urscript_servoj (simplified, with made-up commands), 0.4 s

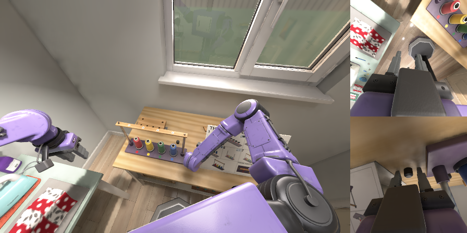R joints 88 34 35 119 -125 -82 -6, 380 -234 21, 41 -30 -86, 59 81 0, 44. L joints 161 49 18 122 -37 -78 56, 420 283 330, 0 0 -100, -9 -100 0, 40. Torso joints 831. Base. Camera 124 -24 784, 62 -21 -76, -31 -95 0
right: servoj([1.5276, 0.5955, 0.6162, 2.0717, -2.1825, -1.4386, -0.1107])
right: rq_move(137)
left: servoj([2.8027, 0.8614, 0.3143, 2.1355, -0.6508, -1.3563, 0.9784])
left: rq_move(147)
set_torso([0.831])
set_base([0.000, 0.000, 0.0000])

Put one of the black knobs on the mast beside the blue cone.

right: servoj([1.5275, 0.5947, 0.6163, 2.0709, -2.1819, -1.4380, -0.1112])
right: rq_move(254)
set_base([0.000, 0.000, 0.0003])
